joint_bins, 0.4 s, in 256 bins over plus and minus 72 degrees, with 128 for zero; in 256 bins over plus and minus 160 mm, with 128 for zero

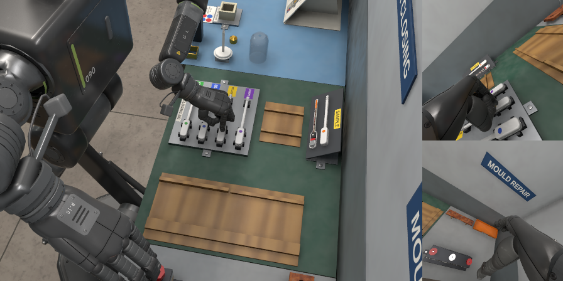R joints 40 111 -9 125 105 -74 31, 312 -383 494, 0 0 -100, 100 0 0, 96, tips 15 -12 123, 21 106 124, 4 106 125, -13 107 122, -28 104 102. L joints 22 55 -94 129 -31 -84 107, 257 208 42, 24 4 -97, -96 -16 -24, 0, tips 21 -44 80, 17 -47 124, 6 -44 74, -10 -40 66, -22 -39 60. Torso joints 380. Base. Camera 532 -590 1102, -22 56 -80, 93 36 0

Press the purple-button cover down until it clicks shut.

128 128 128 128 128 128 128 255 128 128 128 128 128 128 128 128 128 128 128 128 128 128 128 134 129 134 126 137 134 124 0 128 128 128 129 130 128 128 128 128 128 128 128 128 128 128 128 128 128 128
